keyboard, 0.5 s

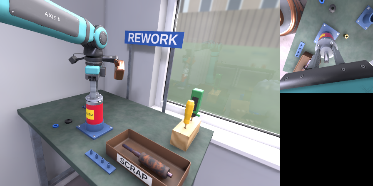R -176 211 569, 0 100 1, -15 -1 99, 37. Camera 1168, 3 32 95, 100 -9 0

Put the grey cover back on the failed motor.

> f6 s2 q1 x10
